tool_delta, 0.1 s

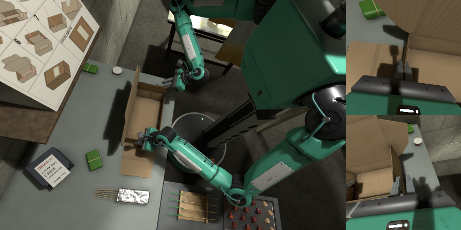R 117 719 518, -71 70 10, 13 0 99, 15. L 9 848 228, -57 82 7, 13 0 99, 3. Base. Camera 876, 20 88 42, 97 -23 0

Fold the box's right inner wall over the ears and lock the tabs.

R507487506500495500526 L495500505500500501497 B500500500
